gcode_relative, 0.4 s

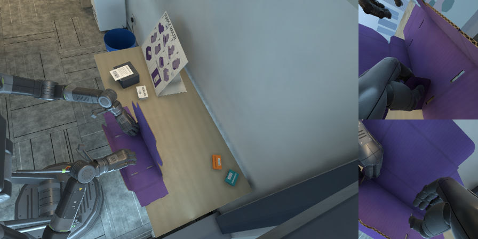R 471 -76 890, 38 9 -92, 89 23 39, 21, tips 15 30 123, 21 65 125, 4 67 125, -12 67 122, -27 69 109. L 528 99 809, 41 1 -91, -18 98 -7, 0, tips 19 -52 118, 16 -61 125, 4 -57 124, -12 -51 120, -24 -54 109. Base. Camera 460 -434 1862, 27 44 -86, 94 -30 14

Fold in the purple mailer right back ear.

T1 G91 G1 X8.0 Y-11.6 Z0.2 A0.1 B0.4 C0.3 S23.9
T2 G91 G1 X0.2 Y-0.6 Z-0.1 A0.0 B0.0 C0.0 S0.5
